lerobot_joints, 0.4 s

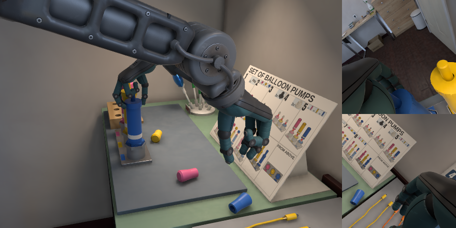R joints 37 79 -60 90 87 -31 -9, 523 -490 1010, -1 0 -100, 96 27 -1, 26, tips 15 26 125, 24 67 126, 6 68 125, -10 40 66. L joints 55 2 -78 64 88 -98 -112, 396 -62 970, 0 -1 -100, 99 11 0, 45, tips 16 -16 124, 24 -75 125, 6 -76 125, -10 -43 56. Torso joints 531. Base. Camera 280 -912 1285, 25 89 -38, 96 -27 -1
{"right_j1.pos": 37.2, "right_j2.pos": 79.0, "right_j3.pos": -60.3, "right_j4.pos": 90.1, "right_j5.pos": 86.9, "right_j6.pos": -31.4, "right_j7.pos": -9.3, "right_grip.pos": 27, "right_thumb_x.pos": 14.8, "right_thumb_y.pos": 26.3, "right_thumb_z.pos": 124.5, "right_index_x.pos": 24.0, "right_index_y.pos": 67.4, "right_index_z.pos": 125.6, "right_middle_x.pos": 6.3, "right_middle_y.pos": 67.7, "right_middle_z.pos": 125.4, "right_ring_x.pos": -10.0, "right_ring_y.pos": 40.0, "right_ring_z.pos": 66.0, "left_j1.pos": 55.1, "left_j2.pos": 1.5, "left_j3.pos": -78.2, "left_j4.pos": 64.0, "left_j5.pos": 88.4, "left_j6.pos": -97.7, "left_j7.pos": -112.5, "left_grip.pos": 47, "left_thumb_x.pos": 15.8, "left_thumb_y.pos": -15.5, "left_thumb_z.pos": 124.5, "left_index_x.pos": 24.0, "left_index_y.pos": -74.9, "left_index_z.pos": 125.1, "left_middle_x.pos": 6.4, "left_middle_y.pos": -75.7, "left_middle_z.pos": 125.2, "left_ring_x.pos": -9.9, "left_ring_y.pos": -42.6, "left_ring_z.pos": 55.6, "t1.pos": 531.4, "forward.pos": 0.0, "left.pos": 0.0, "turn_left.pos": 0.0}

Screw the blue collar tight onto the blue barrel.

{"right_j1.pos": 37.2, "right_j2.pos": 79.1, "right_j3.pos": -60.3, "right_j4.pos": 90.2, "right_j5.pos": 86.8, "right_j6.pos": -31.4, "right_j7.pos": -9.2, "right_grip.pos": 27, "right_thumb_x.pos": 14.8, "right_thumb_y.pos": 26.4, "right_thumb_z.pos": 124.5, "right_index_x.pos": 23.6, "right_index_y.pos": 67.6, "right_index_z.pos": 125.6, "right_middle_x.pos": 6.3, "right_middle_y.pos": 68.1, "right_middle_z.pos": 125.5, "right_ring_x.pos": -10.0, "right_ring_y.pos": 40.0, "right_ring_z.pos": 66.1, "left_j1.pos": 51.2, "left_j2.pos": 7.5, "left_j3.pos": -73.7, "left_j4.pos": 71.7, "left_j5.pos": 87.4, "left_j6.pos": -89.2, "left_j7.pos": -95.4, "left_grip.pos": 56, "left_thumb_x.pos": 15.7, "left_thumb_y.pos": -10.5, "left_thumb_z.pos": 124.5, "left_index_x.pos": 24.3, "left_index_y.pos": -79.9, "left_index_z.pos": 124.9, "left_middle_x.pos": 6.4, "left_middle_y.pos": -80.7, "left_middle_z.pos": 125.2, "left_ring_x.pos": -9.9, "left_ring_y.pos": -41.7, "left_ring_z.pos": 55.6, "t1.pos": 531.4, "forward.pos": 0.1, "left.pos": 0.1, "turn_left.pos": 0.0}
